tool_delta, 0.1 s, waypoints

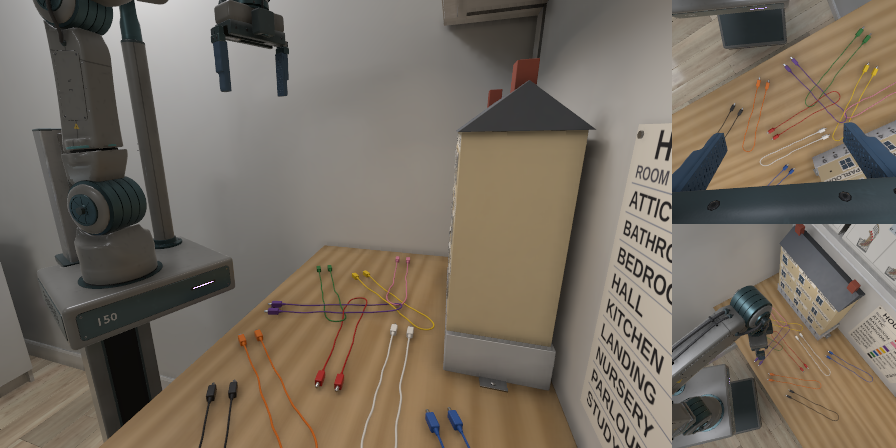R -142 -81 642, 0 100 0, 67 0 74, 110. Base. Camera 1268, 0 26 96, 100 2 0

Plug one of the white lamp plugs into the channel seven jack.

R500500500 B521501570
